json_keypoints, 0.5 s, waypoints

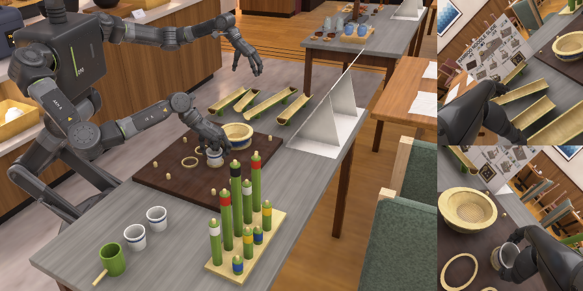R 602 -117 66, 0 0 -100, 100 10 0, 55, tips 15 11 125, 24 80 125, 6 82 125, -10 41 56, -22 42 51. L 610 354 174, 0 0 -100, -93 36 0, 96, tips 15 12 123, 21 -106 124, 4 -106 125, -13 -107 122, -28 -104 102. Base. Camera 960 -1163 801, -26 80 -54, 96 27 -6
{"right": {"points": [602.4, -117.4, 186.0, 564.6, -120.9, 66.1, 639.2, -113.5, 65.8], "thumb": [14.9, 11.1, 124.5], "index": [23.5, 80.4, 125.4], "middle": [5.8, 81.8, 125.3], "ring": [-10.2, 41.5, 56.1], "little": [-22.0, 41.6, 51.1]}, "left": {"points": [609.8, 354.1, 294.3, 555.5, 374.4, 174.3, 663.9, 333.2, 174.3], "thumb": [15.0, 12.0, 123.1], "index": [21.1, -105.7, 124.2], "middle": [4.0, -106.2, 125.3], "ring": [-12.5, -106.9, 121.5], "little": [-28.1, -104.4, 102.2]}, "base": [0.0, 0.0, 0.000]}

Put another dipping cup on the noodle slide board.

{"right": {"points": [602.5, -117.7, 200.3, 560.1, -121.6, 80.5, 643.8, -113.4, 80.2], "thumb": [14.9, 8.3, 124.5], "index": [23.6, 85.6, 125.4], "middle": [5.8, 85.4, 125.3], "ring": [-10.1, 40.9, 62.9], "little": [-21.2, 39.9, 57.2]}, "left": {"points": [609.9, 354.1, 294.2, 555.6, 374.6, 174.2, 664.1, 333.4, 174.2]}}
